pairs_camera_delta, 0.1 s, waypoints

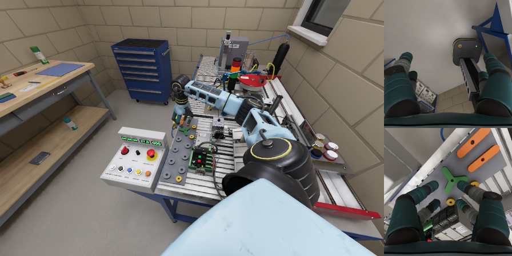R -48 -31 702, 0 70 72, 78 -44 44, 29, tips 19 -23 131, 19 23 131, -19 22 131, -19 -22 131. L -444 236 144, 0 70 72, 70 -51 50, 112, tips 19 66 131, 19 -66 131, -19 -66 131, -19 66 131. Base. Head -46 46. Camera 573, 0 -70 -72

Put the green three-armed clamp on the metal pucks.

R: position x=+0 y=+6 z=+6 rotation rx=+0.1 ry=-3.3 rz=-3.3 grip=+1 thumb thumb_x=+0 thumb_y=+0 thumb_z=+0 index index_x=+0 index_y=+0 index_z=+0 middle middle_x=+0 middle_y=+0 middle_z=+0 ring ring_x=+0 ring_y=+1 ring_z=+0 | L: position x=+0 y=-1 z=-1 | base forward=+0 left=+0 turn_left=+0.0 | head pan=-0.2 tilt=-0.4
